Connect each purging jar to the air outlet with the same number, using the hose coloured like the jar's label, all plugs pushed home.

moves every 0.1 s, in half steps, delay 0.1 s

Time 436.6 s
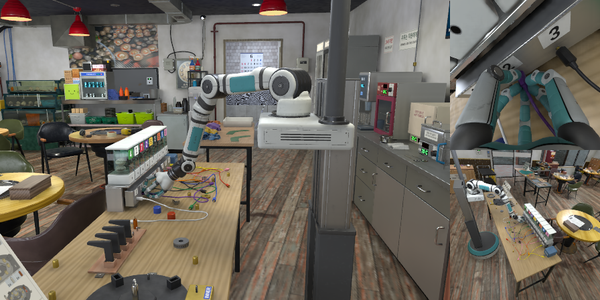C512 R405640652421561507560580494013t500476646i513496643m506508642r494508642l487496642e490512616

R504494499
R504494499
hold
R501494498
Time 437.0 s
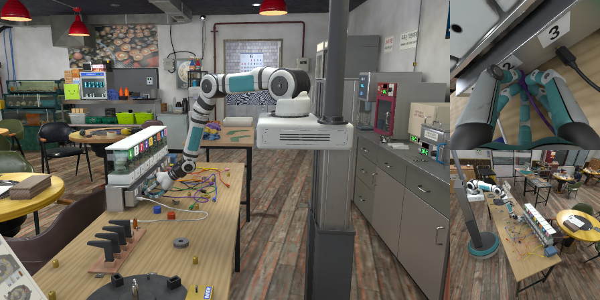C512 R406640652420560507560580495013t500476646i514495643m506507642r494507642l487495643e490511617

hold
Rt500500501i500500497m501502499r499502499l500500497
Ri509497499m505507500r495507500l491497500
Rm505508500r495508500
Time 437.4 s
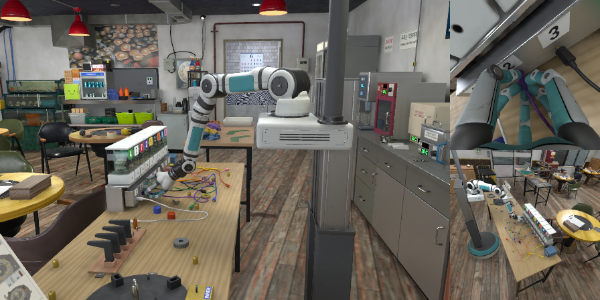C512 R406640652420560507560580495013t500476646i514495643m507508642r494508642l487495643e490511617

Ri509497499m505508500r495508500l491497499
Ri508498502m506509501r493509501l491497501
Ri503499503m505507503r495507504l496499503
Ri499501503m502504504r497504504l499500504
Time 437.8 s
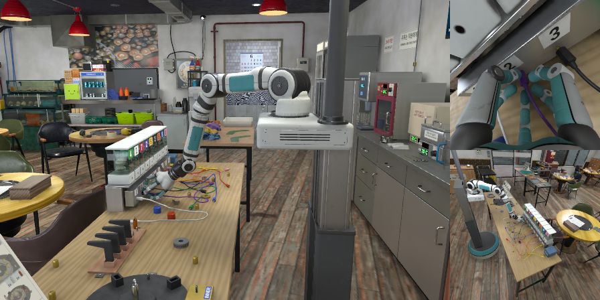C512 R406640652420560507560580495028t500476647i524492642m513517642r488517641l477492642e490511617

Ri497501503m500501503r500501503l502501503
Ri498501502m499499502r501499502
Rl501501501
hold
